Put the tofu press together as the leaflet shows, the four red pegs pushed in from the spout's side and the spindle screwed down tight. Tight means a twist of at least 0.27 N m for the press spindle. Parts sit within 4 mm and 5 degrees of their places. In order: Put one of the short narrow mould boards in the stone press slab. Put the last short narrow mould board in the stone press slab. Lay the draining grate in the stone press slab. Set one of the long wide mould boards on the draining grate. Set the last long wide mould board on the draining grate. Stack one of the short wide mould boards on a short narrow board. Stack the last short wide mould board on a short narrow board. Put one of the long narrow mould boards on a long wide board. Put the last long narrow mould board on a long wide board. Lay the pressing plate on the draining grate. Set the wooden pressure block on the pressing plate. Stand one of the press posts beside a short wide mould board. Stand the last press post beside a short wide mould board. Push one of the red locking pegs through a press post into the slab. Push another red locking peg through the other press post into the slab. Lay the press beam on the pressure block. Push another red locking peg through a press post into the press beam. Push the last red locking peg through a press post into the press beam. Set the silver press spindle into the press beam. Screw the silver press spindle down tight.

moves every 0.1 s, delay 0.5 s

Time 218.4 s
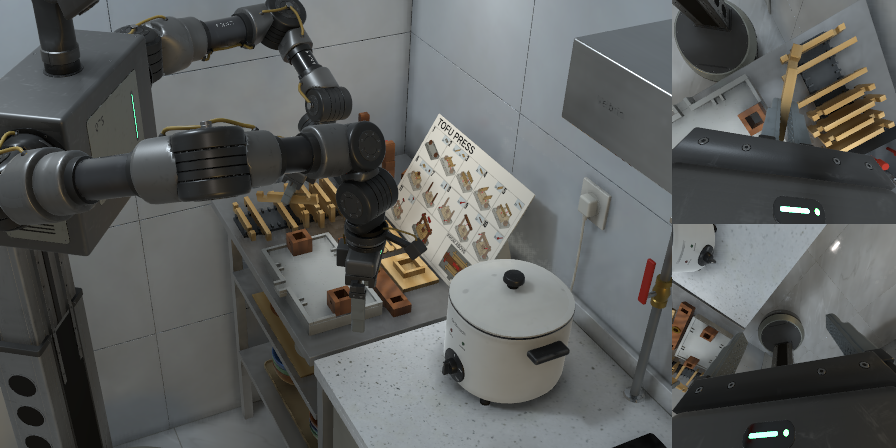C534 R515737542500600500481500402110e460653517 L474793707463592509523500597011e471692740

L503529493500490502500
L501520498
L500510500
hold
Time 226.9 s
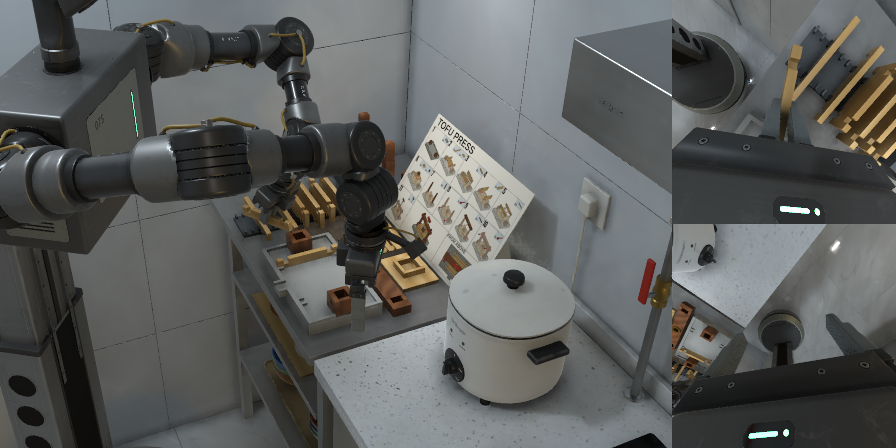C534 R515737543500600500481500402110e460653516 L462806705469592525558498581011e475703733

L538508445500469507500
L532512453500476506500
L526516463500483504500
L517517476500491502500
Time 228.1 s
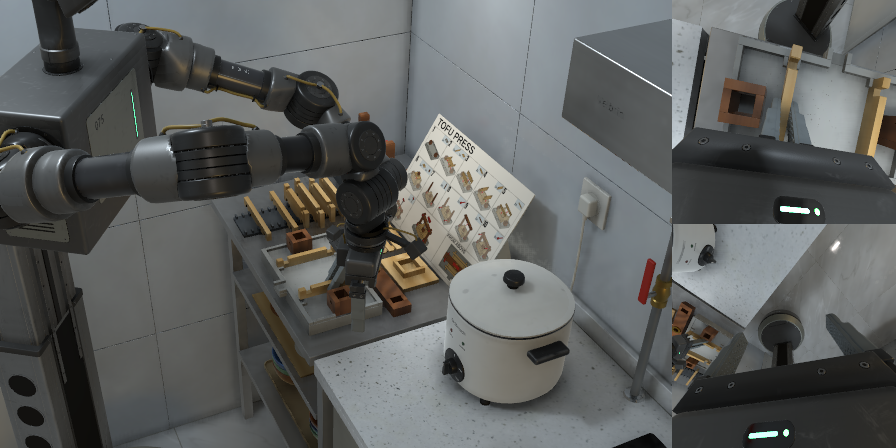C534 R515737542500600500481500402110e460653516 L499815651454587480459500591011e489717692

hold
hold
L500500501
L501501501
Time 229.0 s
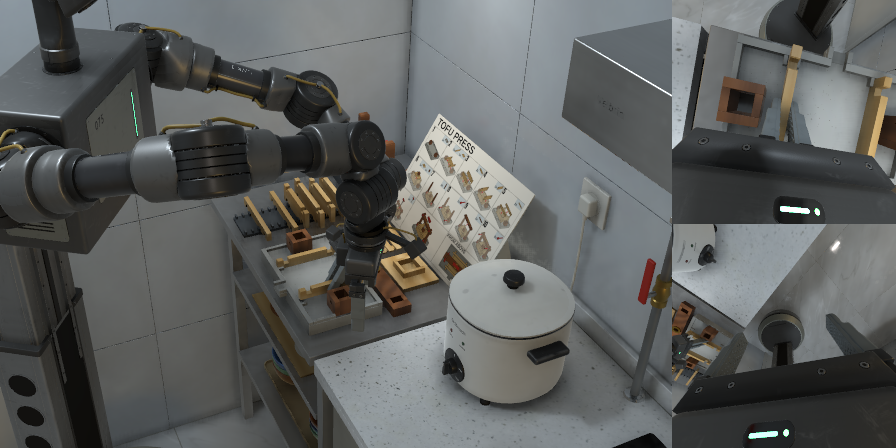C534 R514737543500600500481500402110e460653516 L499815652455587480459500591011e489717693

L500505500
L500504500
hold
hold
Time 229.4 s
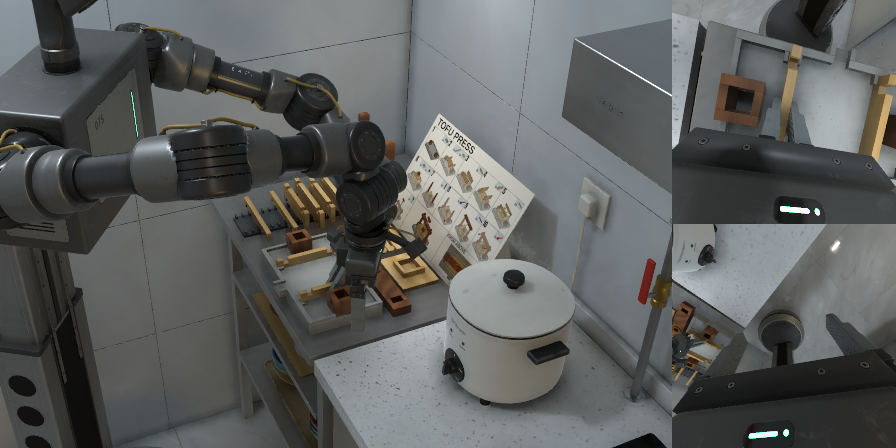C534 R514737543500600500481500402110e460653516 L500817652455587480459500591011e489718691

L500501500500500500511
hold
hold
hold
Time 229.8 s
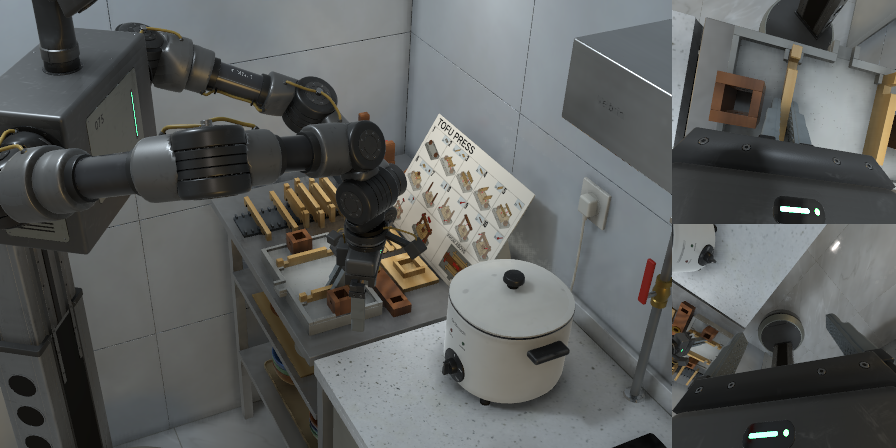C534 R514737543500600500481500402110e460653516 L500818652455587480459500591011e488720690

hold
hold
L500497499
L500489499
L502481503499501499500
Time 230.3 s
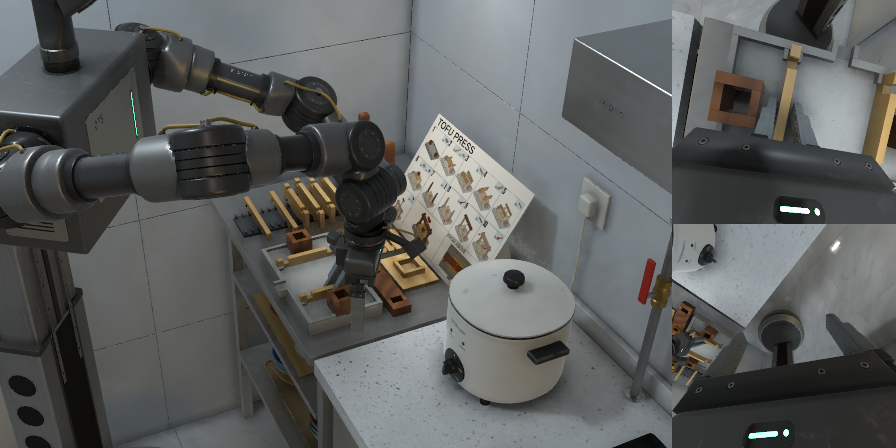C534 R514737543500600500481500402110e460653516 L499818652455587480459500591022e488720690

L504475508498503498500
L508477519497508496500
L514483531495516491500
L519490540493523488500e500476525
L522495545492528486500
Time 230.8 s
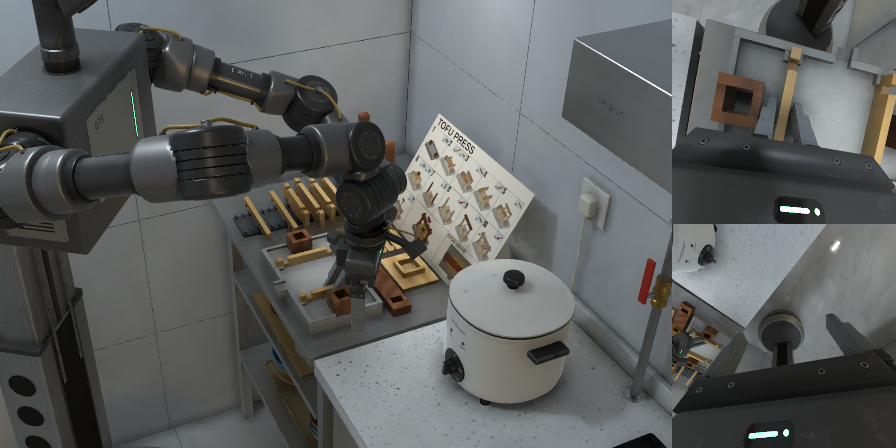C534 R514737542500600500481500402110e460653516 L500817652455587480459500591022e489719691

L523498546493531485540
L522500546494532485540
L523501546495532485540
L523503546496532486540
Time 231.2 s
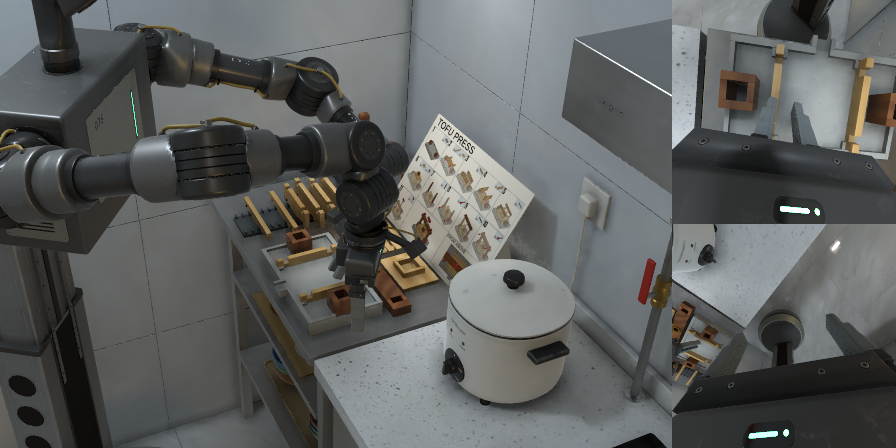C534 R514737543500600500481500402110e460653516 L503808659459589481471506595022e489711700

L523504546498532487540
L523506546499533487540e493497515
L523509545500533487534e492504515
L521513545501532488500e492509513
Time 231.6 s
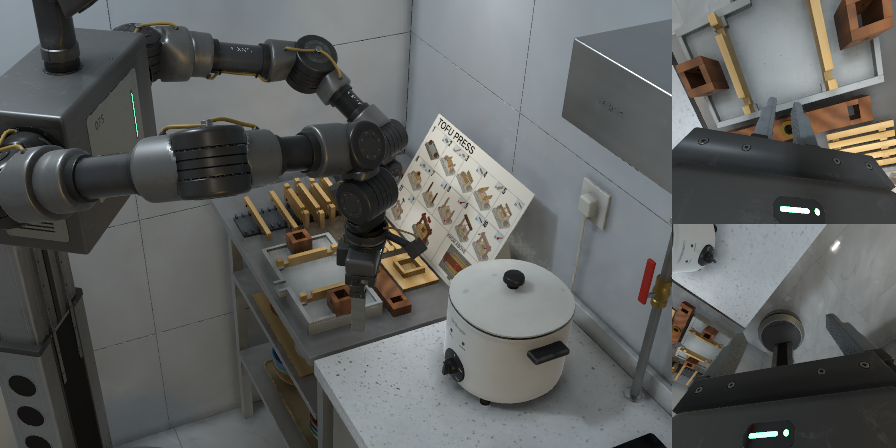C534 R514737543500600500481500402110e460653516 L512807678471595487516518597023e488703710

L520518541502529490500e494514505
L516524533502524492500e495521499
L511525521502516495500e496523493
L506521511
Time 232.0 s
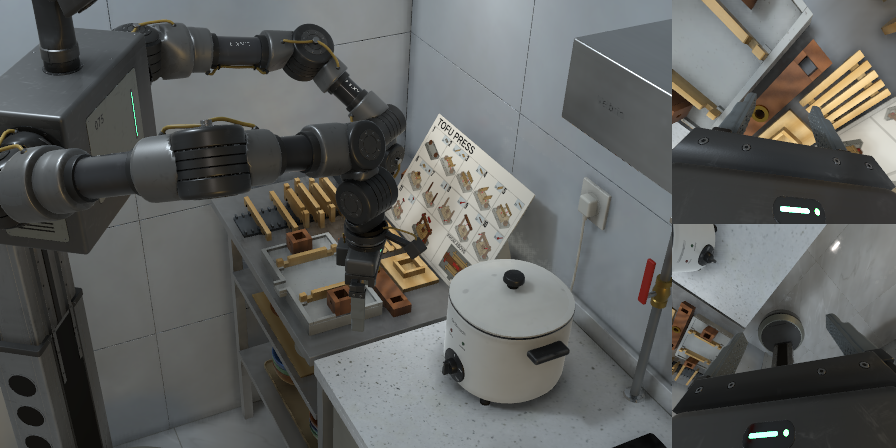C534 R514737543500600500481500402110e460653516 L522808697485599493561515578081e486700716

L503514503501502498500
hold
L499502500
L499500500
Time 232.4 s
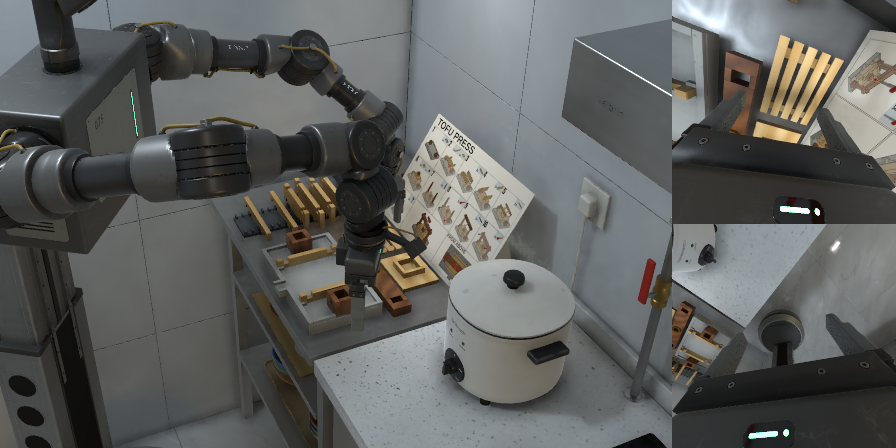C534 R514737543500600500481500402110e460653516 L530816714497600498588503547100e484706718

hold
hold
hold
hold
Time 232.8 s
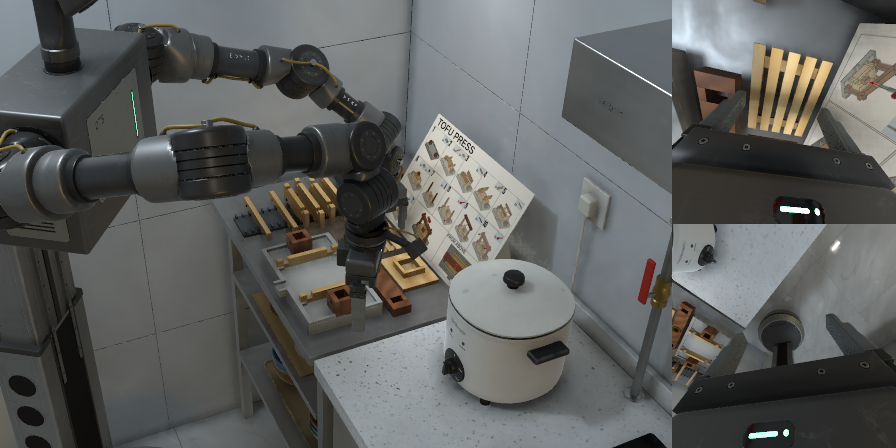C534 R515737542500600500481500402110e460653516 L532822717500600500591500541100e483712716

L500505500
L499510500500500501500
L499512500
L500509500
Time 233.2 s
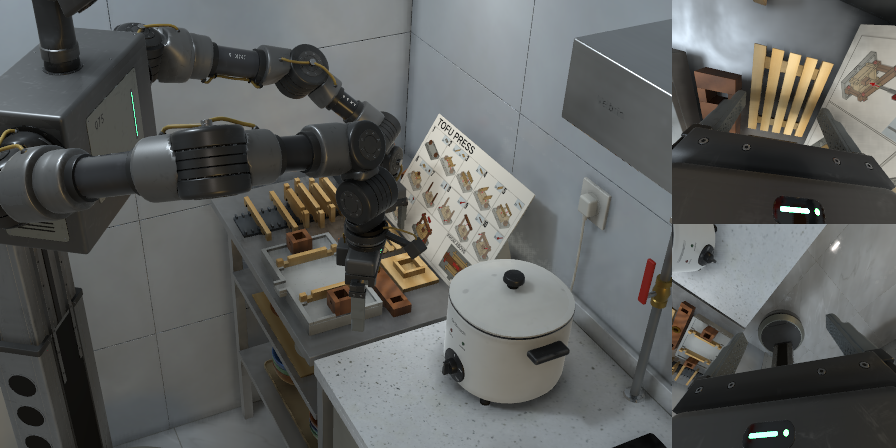C534 R514737543500600500481500402110e460653516 L531822717500600500591500541100e483712716

L500506500
L500504500
L500504500
hold
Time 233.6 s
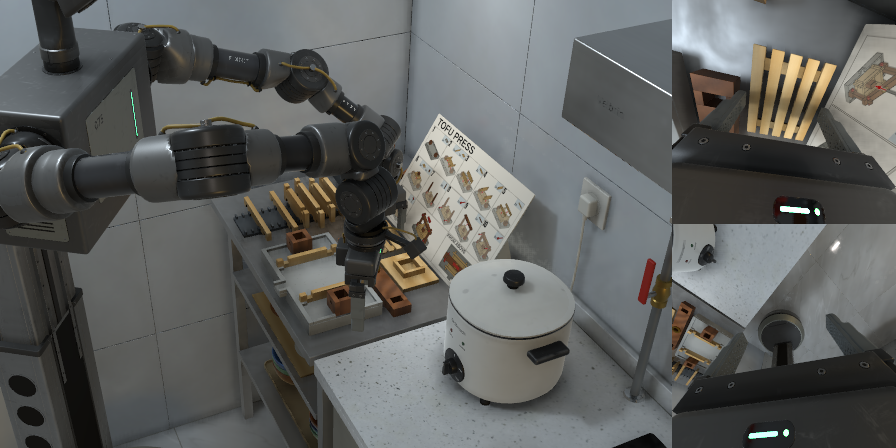C534 R514737543500600500481500402110e460653516 L531825717500600500591500541100e483714714

L500503500499500501484
hold
L499503500
hold
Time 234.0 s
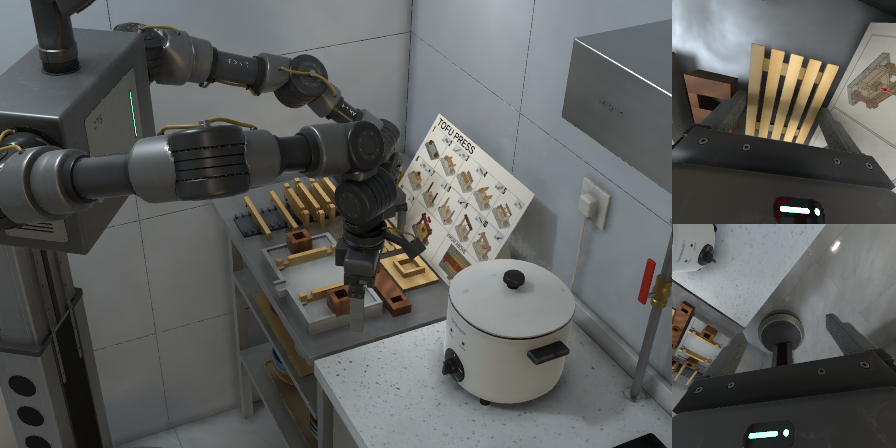C534 R514737542500600500481500402110e460653516 L531826717500600500591500541100e483716712

hold
hold
L499495500
L498486499
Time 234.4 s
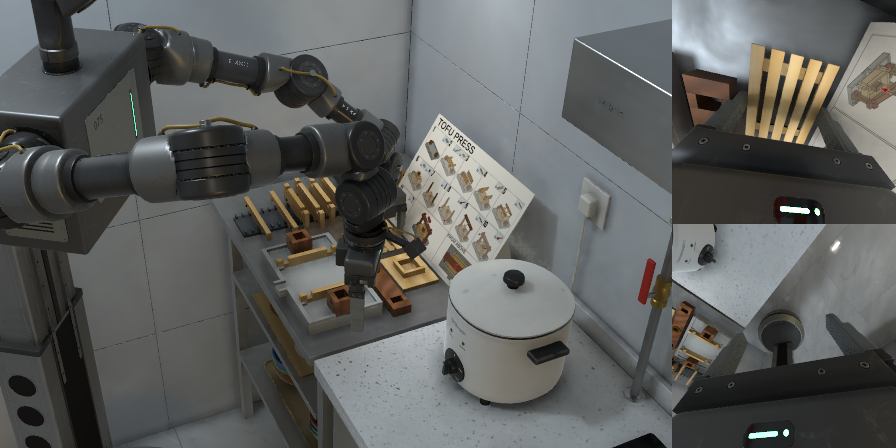C534 R514737542500600500481500402110e460653516 L532826717501600500591499541095e483716713

L497473496
L492465490
L482463478
L473466466
L466474457
L463484453
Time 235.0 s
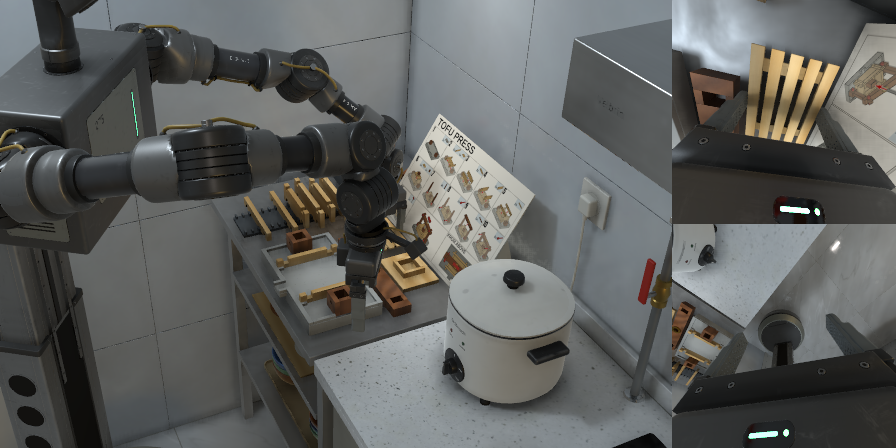C534 R515737543500600500481500402110e460653516 L531823717500600500591500541095e483713715

L461492450
L461496450
L461500451e508504486
L463503453e510505482
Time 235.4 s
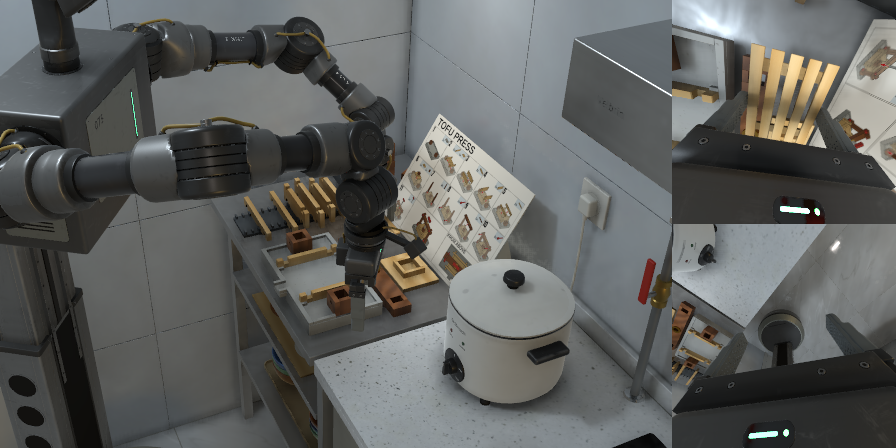C534 R514737543500600500481500402110e460653516 L523809706500600500591500541095e481700726

L467506459
L473509467500501501500
L483511479
L490512488
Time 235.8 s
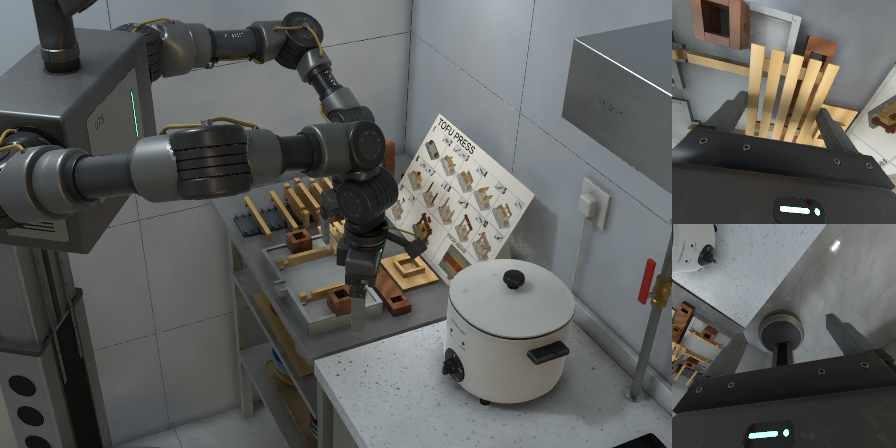C534 R514737543500600500481500402110e460653517 L507805686500600500591500541095e480698727

L496507495
hold
L500500500
hold
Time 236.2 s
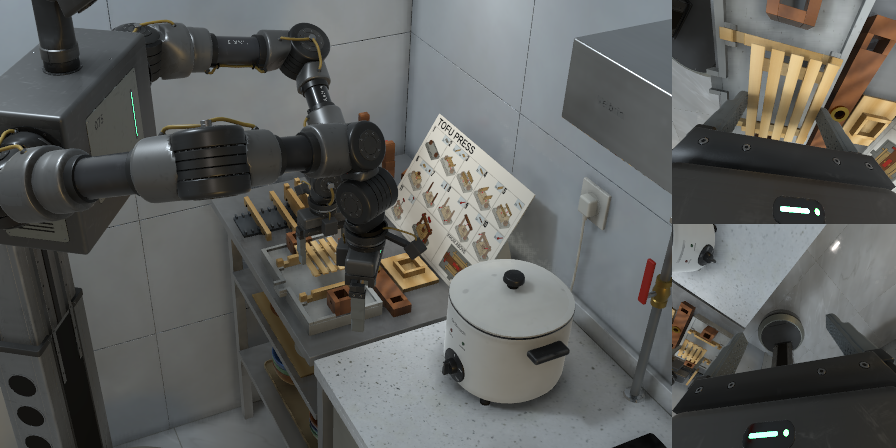C534 R514737542500600500481500402110e460653516 L495808670499600500591501541095e484701719

hold
hold
L500501499500499499500
L500503499
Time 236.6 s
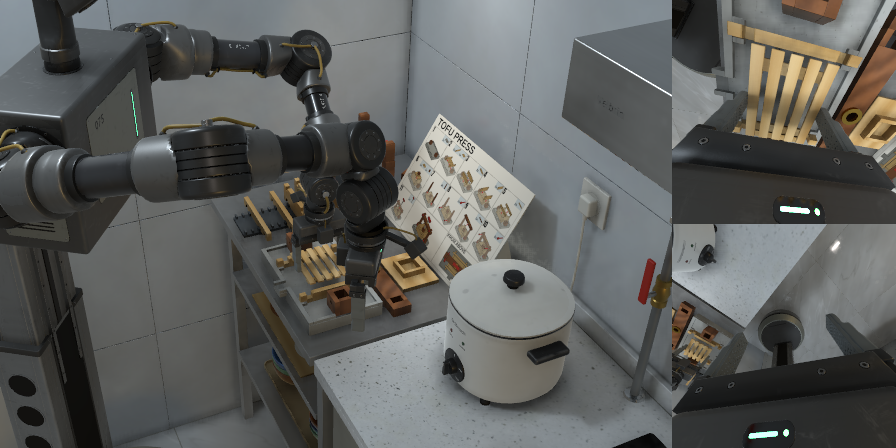C534 R514737543500600500481500402110e460653516 L493811669499600500591501540095e485704717

L500505500
L501505500
L500506500
L500506500
L500506500
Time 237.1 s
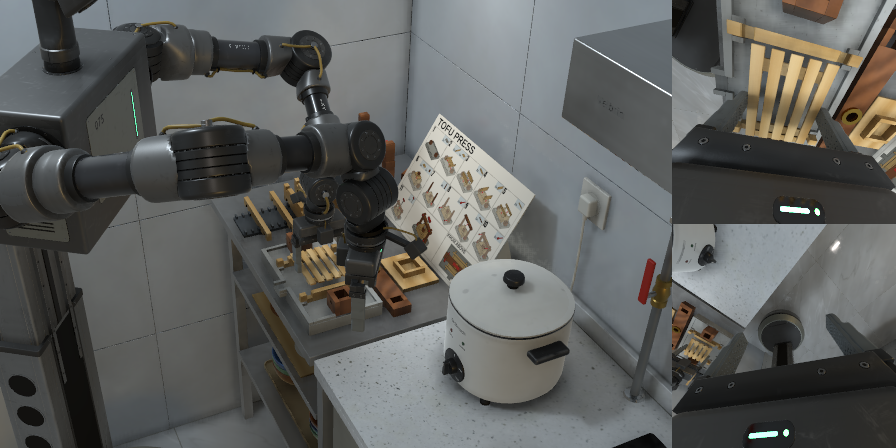C534 R514737543500600500481500402110e460653516 L493811668500600500591500541095e485704716

L500505500
L499505500
L500506500
L500506500
